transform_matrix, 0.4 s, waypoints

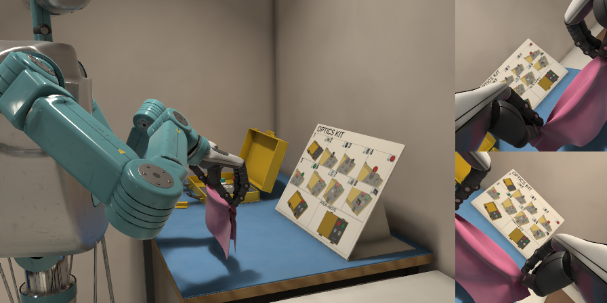R 430 -98 169, 20 4 -98, 96 20 20, 0, tips 17 40 123, 22 52 125, 4 45 124. L 402 85 170, 20 0 -98, -98 0 -20, 0, tips 12 -38 122, 24 -44 123, 4 -52 124. Base. Camera 249 -1112 480, 16 97 -19, 98 -17 -3
right matrix: -0.206 0.958 0.198 0.430 0.979 0.201 0.044 -0.098 0.002 0.203 -0.979 0.169; gripper: 0.000; thumb: 0.017 0.040 0.123; index: 0.022 0.052 0.125; middle: 0.004 0.045 0.124
left matrix: -0.003 -0.979 0.204 0.402 -1.000 0.002 -0.004 0.085 0.003 -0.204 -0.979 0.170; gripper: 0.000; thumb: 0.012 -0.038 0.122; index: 0.024 -0.044 0.123; middle: 0.004 -0.052 0.124
base: 0.000 0.000 0.000

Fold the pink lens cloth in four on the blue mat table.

right matrix: -0.188 0.978 0.086 0.454 0.982 0.187 0.018 -0.094 0.002 0.088 -0.996 0.129; thumb: 0.017 0.053 0.117; index: 0.021 0.042 0.120; middle: 0.005 0.040 0.121
left matrix: 0.031 -0.995 0.090 0.425 -1.000 -0.031 0.004 0.094 -0.001 -0.090 -0.996 0.130; gripper: 0.001; thumb: 0.017 -0.050 0.117; index: 0.020 -0.036 0.120; middle: 0.005 -0.049 0.122
